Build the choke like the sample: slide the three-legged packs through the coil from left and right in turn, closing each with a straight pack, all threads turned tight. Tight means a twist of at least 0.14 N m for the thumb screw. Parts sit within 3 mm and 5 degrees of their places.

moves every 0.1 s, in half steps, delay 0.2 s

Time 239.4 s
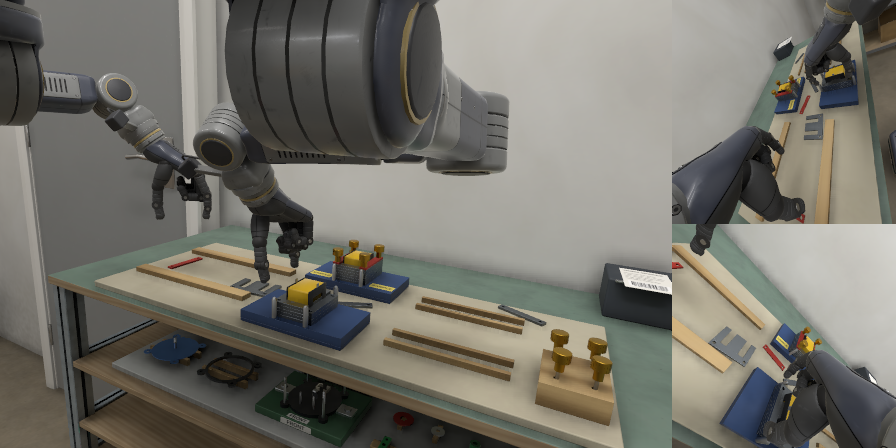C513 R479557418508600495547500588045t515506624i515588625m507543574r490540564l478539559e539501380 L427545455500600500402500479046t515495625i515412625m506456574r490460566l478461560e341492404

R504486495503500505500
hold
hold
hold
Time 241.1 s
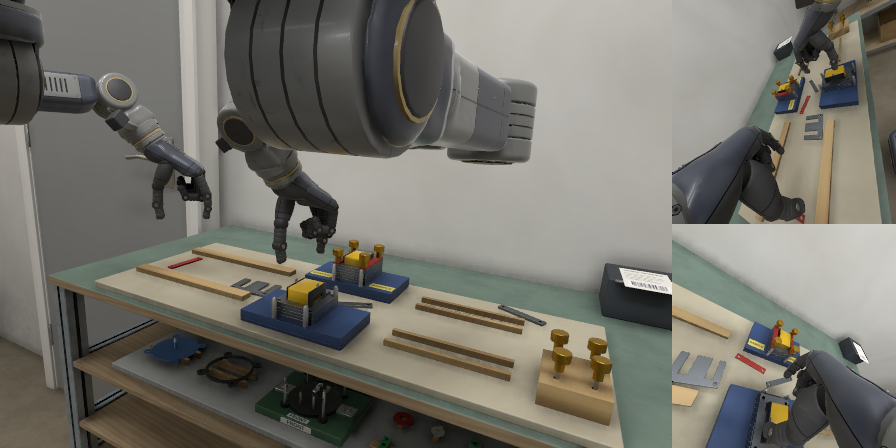C513 R489552422499600500575501566045t515505624i515588625m507543574r490540566l478540559e542496378 L427545455500600500402500479046t515495625i515412625m506456574r490460566l478461560e341491404

R558520524502564499500e480492513
R542524516500548500500e486506507
R530522509500532500500e489496506 Le500498504
R515518503500518500500e491498505
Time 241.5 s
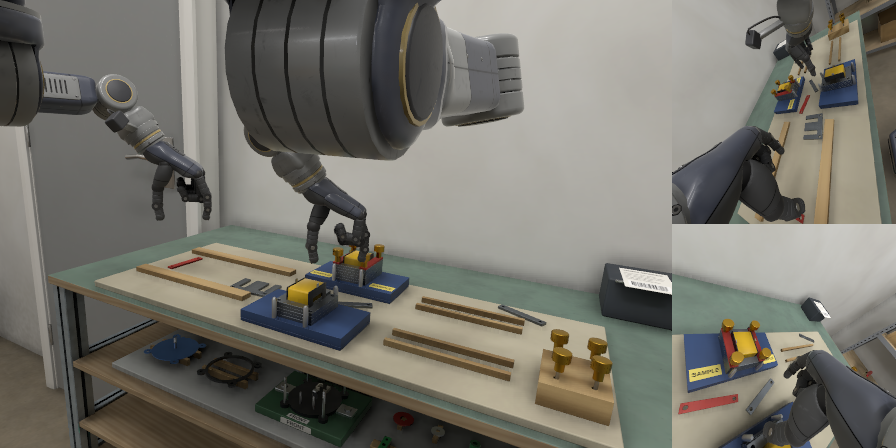C513 R503556428500600500599500516045t515505624i515588625m507543574r490540566l478540559e539488381 L427546455500600500402500479046t515495625i515412625m506456574r490460566l478461560e341491404

R507506501
L500500496
hold
hold
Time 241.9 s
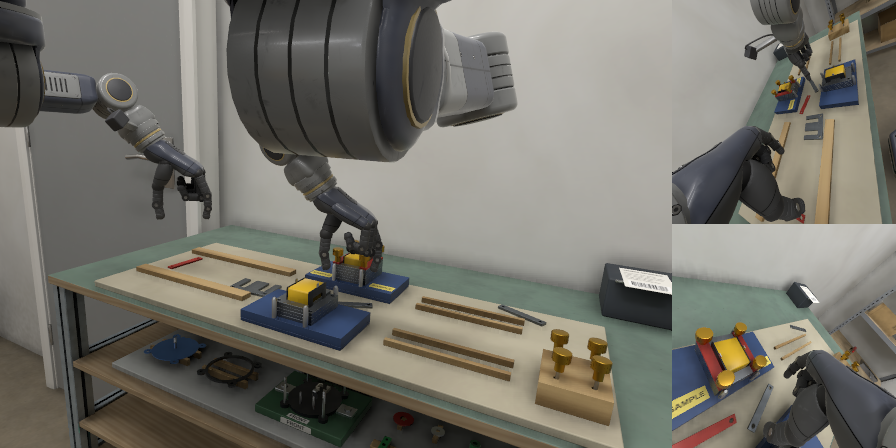C513 R507560430499600500600501500045t515505624i515588625m507543574r490540566l478540559e537487382 L427545455500600500402500479046t515495625i515412625m506456574r490460566l478461560e341491404

R501504497
R502512499
R500526500500502500500
R500538500
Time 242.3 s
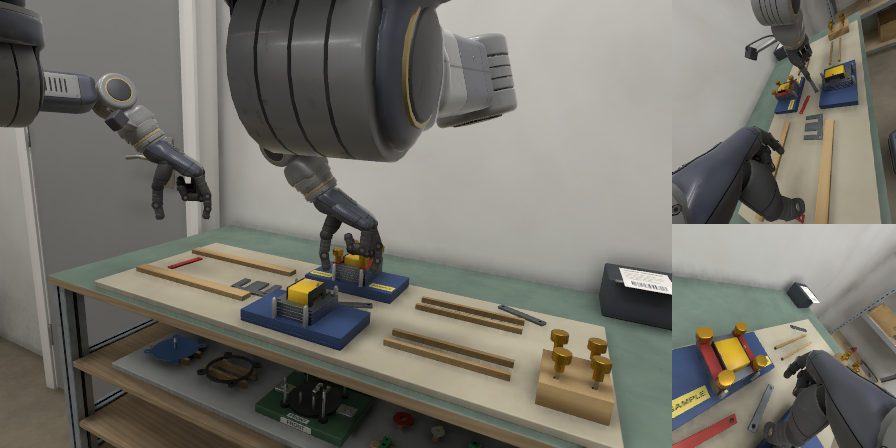C513 R508560430500600500600500500045t515505624i515588625m507543574r490540566l478540559e537487382 L427545455500600500402500479046t515495625i515412625m506456574r490460566l478461560e341491404

R502544499
R502542499502500499500
R501534497
R501524497e491510505
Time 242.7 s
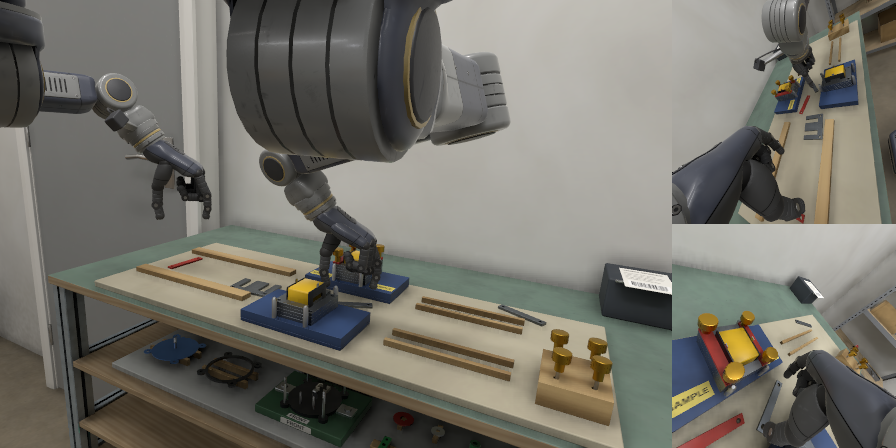C513 R508569431500600500600500499045t515505624i515588625m507543574r490540566l478540559e536492382 L427545455500600500402500479046t515495625i515412625m506456574r490460566l478461560e341491404

R499514498
R501508497
R501506497
R501504497
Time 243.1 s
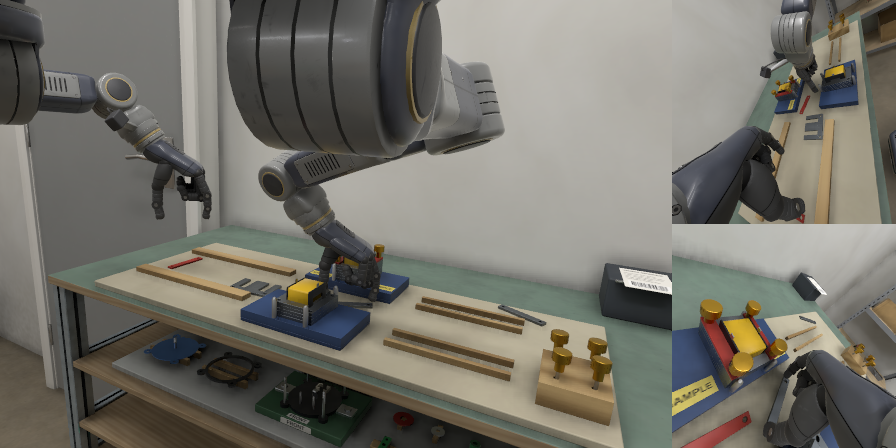C513 R508574431500600500600500499045t515505624i515588625m507543574r490540566l478540559e534495383 L427545455500600500402500479046t515495625i515412625m506456574r490460566l478461560e341491404

R501504497
hold
R501502497i500500501
Rt499500501
Rt500505501i500494501
Rt500505500i500496500
Rt500503500
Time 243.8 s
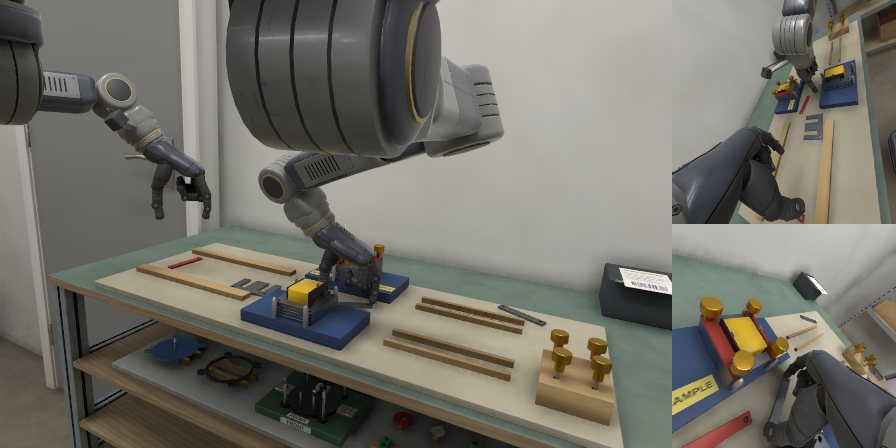C513 R508575431500600500600500499045t515505624i515588626m507543574r490540566l478540559e534496383 L427545455500600500402500479046t515495625i515412625m506456574r490460566l478461560e341491404

Rt500503500i500497500
Rt500499500i500496500
hold
Ri500501500
Rt500508500i500494500
Rt501516499i501486499m500500497r500500497l501500498
Rt501522498i502479498
Rm500500497r500500497l501500497
Rm500500497r500500497
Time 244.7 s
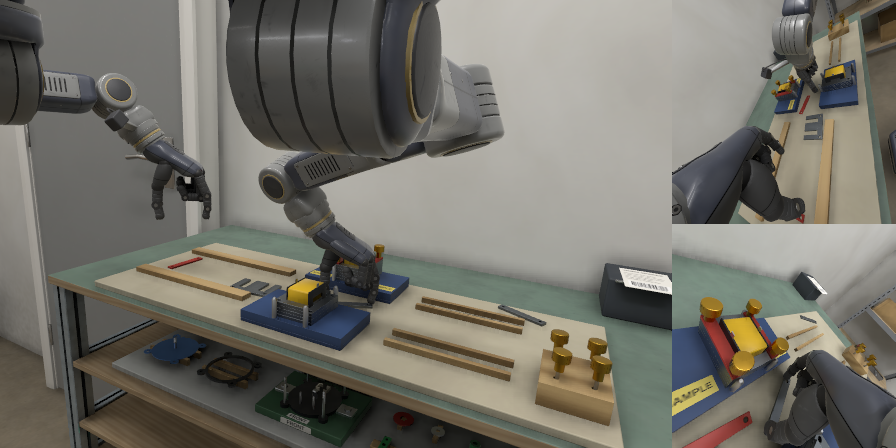C513 R508575431500600500600500499042t515507624i515586626m507544572r490540564l479540558e534496383 L427545455500600500402500479046t515495625i515412625m506456574r490460566l478461560e341491404

Rm500500497r500500497l500500498
R501498497m500500497r500500497l500500498
R501494497
R501488497m500500497r500501497l500501498
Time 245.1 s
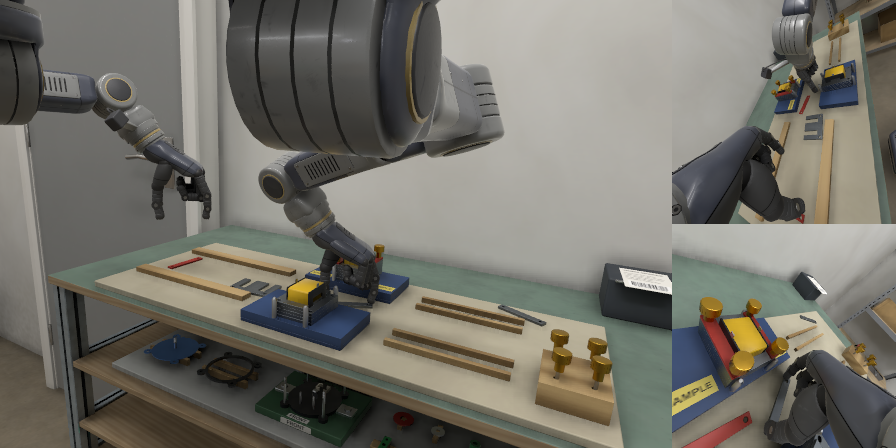C513 R508575431500600500600500499042t515507624i515585626m507544568r490540561l479540555e534496383 L427545455500600500402500479046t515495625i515412625m506456574r490460566l478461560e341491404

R501478497
R500458496500494500500m500500497l500501498
R499442494500484500500m500501498r499501498l500501498e514460493 Le499500503
R499430489500464500500e530442480
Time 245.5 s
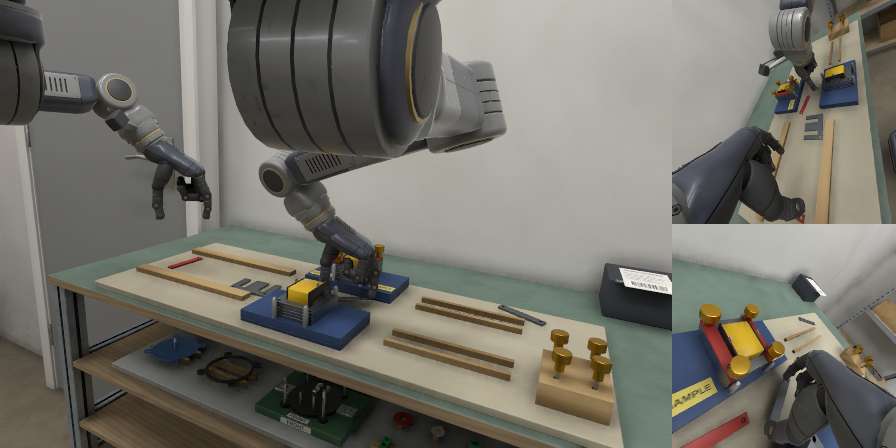C513 R508571431500600500600500500042t515507624i516585626m507544565r491541558l479541553e535494383 L427545455500600500402500479046t515495625i515412625m506456574r490460566l478461560e341491404

R499428485500440500500e545436465
R497436481500424500500m500501499r500502499e554442453
R496448480501416502500e560448441
R498460479501410502500e564456428
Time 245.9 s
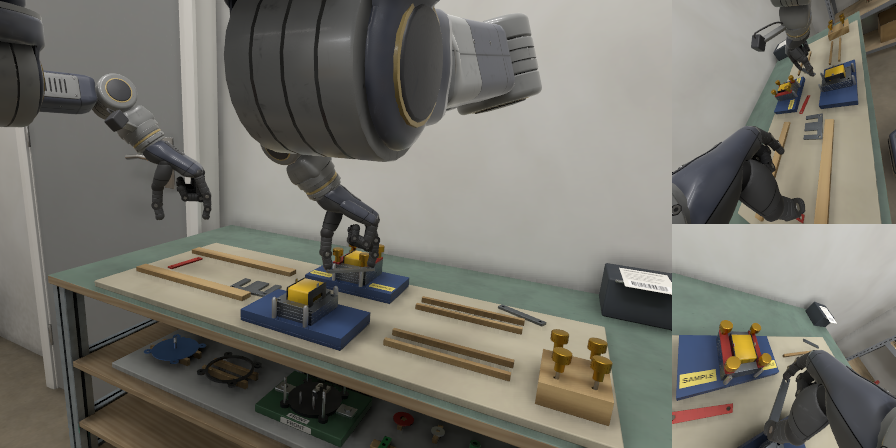C513 R507556429500600500594500535043t515507624i516585626m507545563r490542556l478542551e541483378 L427546455500600500402500479046t515495625i515412625m506456574r490460566l478461560e341492404

R498468479500406500500e565468418
R495474478500406500500e564480412
R495480478501408502500e556488409
R496486480501414502500e545494418
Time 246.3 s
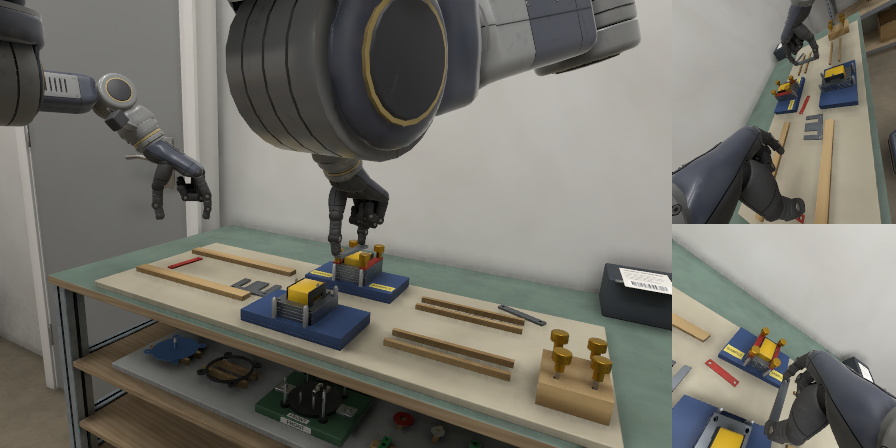C513 R506548425499600500549500587043t515507624i516585626m507545563r490543555l478542551e555473363 L427545455500600500402500479046t515495625i515412625m506456574r490460566l478461560e341491404

R497490481501424502500e536508431
R498494483501430502500e527520448
R499496485501432502500
R498496488503434501500
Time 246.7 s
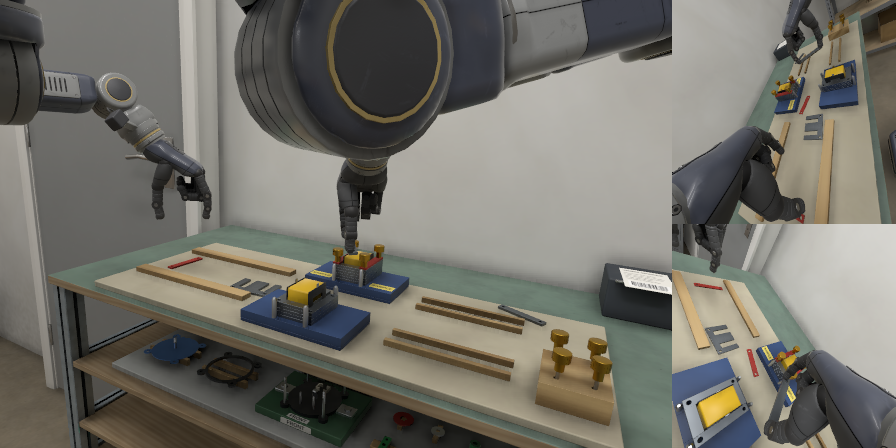C513 R505545420499600500488500599043t515507624i516585626m507545563r490543555l478542551e565471345 L427545455500600500402500479046t515495625i515412625m506456574r490460566l478461560e341491404

R498496488502434499500
R499500485502432499500
R498502483503428501500
R497504481502420499500e499570519
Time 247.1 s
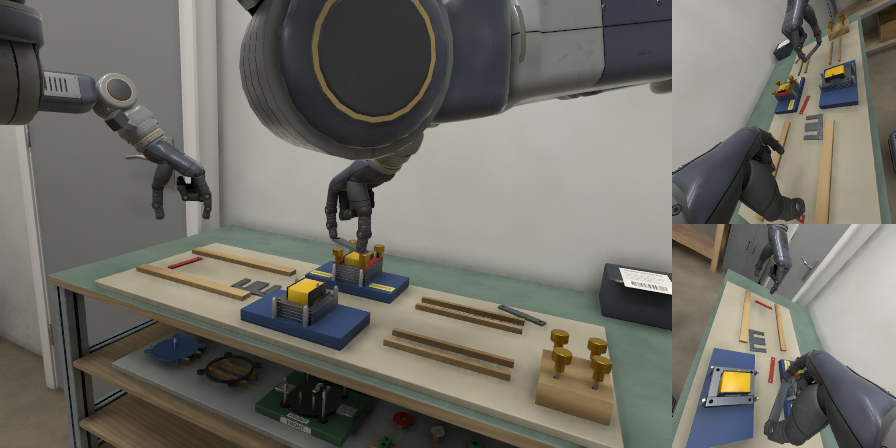C513 R505544418498600500441499581043t515507624i516585626m507545563r490543555l478542551e570479338 L427545455500600500402500479046t515495625i515412625m506456574r490460566l478461560e341491404

R495506478502410499500e488554538
R495510478502404499500e479546554
R496514480502404499500e474532561
R493518479504404498500e467518570
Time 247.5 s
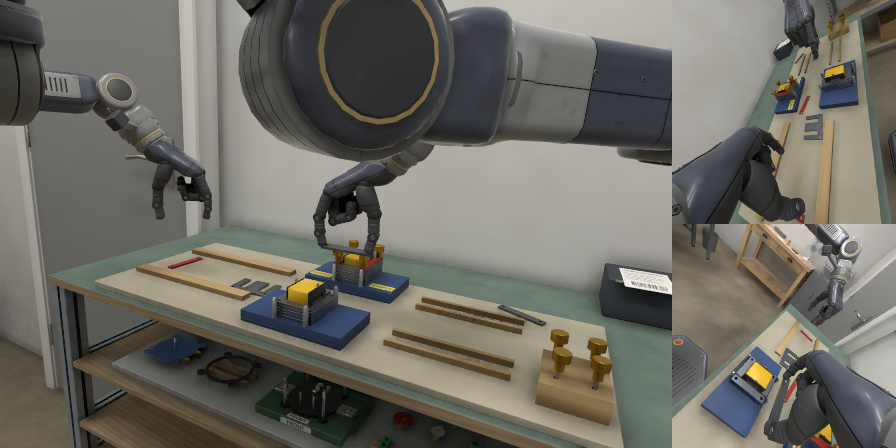C513 R504545414498600500405498530043t515507624i516585626m507545563r490543555l478542551e570494341 L427545455500600500402500479046t515495625i515412625m506456574r490460566l478461560e341491404

R495522478504404498500e462514570
R496528480502406499500e459508567
R496536480502408499500e457504564
R497540481504418498500e460506553
